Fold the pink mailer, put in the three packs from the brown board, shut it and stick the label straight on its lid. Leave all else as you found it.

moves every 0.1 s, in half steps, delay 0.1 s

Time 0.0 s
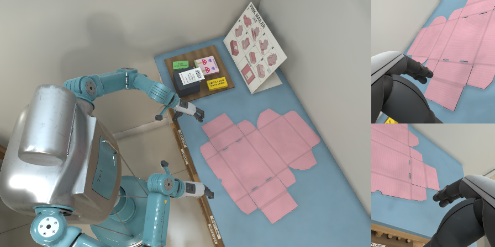C564 R497787315500600500600500497096t515488623i521606624m504606625e456752244 L490795398500600500400500503096t515512623i521394624m504394625e422782445

hold
B503498504
B512493514
B525486527
B536480539
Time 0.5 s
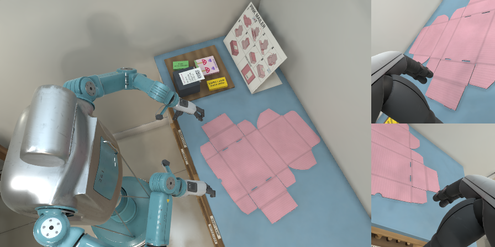C564 R502787317500600500600500501096t515488623i521606624m504606625e465752245 L492794400500600500400500499096t515512623i521394624m504394625e423782444

B545476548
B550473554
B552472557
B552473557
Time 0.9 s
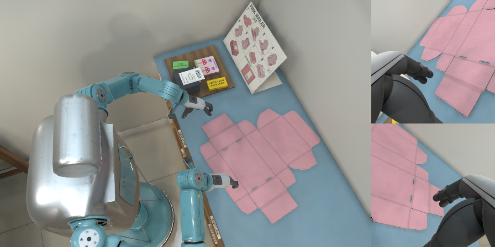C564 R526787325500600500598500517096t515488623i521606624m504606625e500752248 L503794405500600500402500483096t515512623i521394624m504394625e427782438

B548475553
B541478546
B532483535
B520489523
